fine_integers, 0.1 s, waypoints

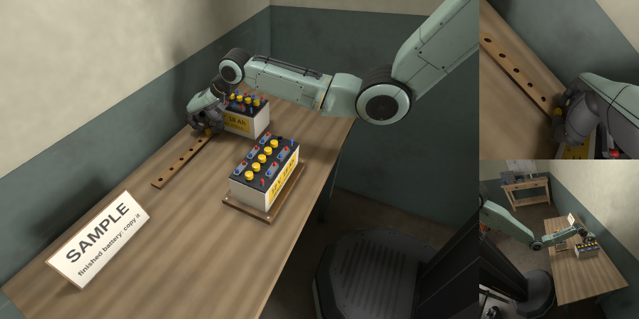R 716 74 17, 1 -9 -100, 98 18 0, 13, tips 22 34 128, 23 79 130, 8 52 90, -14 48 80. Base. Camera 239 571 539, 42 -58 -70, -85 -52 -9
71624,7448,1675,19694,23573,-914,1276,2196,3356,12840,2341,7885,13020,823,5199,8974,-1357,4817,7981,0,0,0

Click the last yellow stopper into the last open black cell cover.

71616,7463,1664,19694,23571,-908,793,2196,3756,12840,2341,7485,13020,825,5203,8901,-1356,4816,7991,-29,0,1
